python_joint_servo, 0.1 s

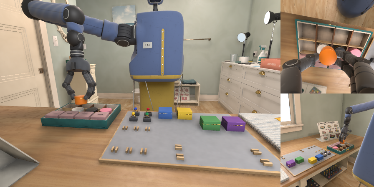R joints 120 59 -123 132 -72 0 63, 598 -334 872, 13 2 -99, -10 100 1, 46, tips 0 -34 176, 15 34 178, -15 33 178. Torso joints 587. Base. Camera 1246 64 1059, -95 -16 -26, -15 99 -2
arm.servo_j([2.100, 1.035, -2.148, 2.297, -1.249, 0.002, 1.106])
arm.gripper.move(0.046)
arm.move_thumb(0.000, -0.034, 0.176)
arm.move_index(0.015, 0.034, 0.178)
arm.move_middle(-0.015, 0.033, 0.178)
torso.move(0.587)
base.move(0.000, 0.000, 0.000)

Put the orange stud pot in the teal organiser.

arm.servo_j([2.129, 1.122, -2.179, 2.273, -1.277, -0.013, 1.047])
arm.gripper.move(0.031)
arm.move_thumb(0.000, -0.014, 0.169)
arm.move_index(0.015, 0.018, 0.174)
arm.move_middle(-0.015, 0.017, 0.173)
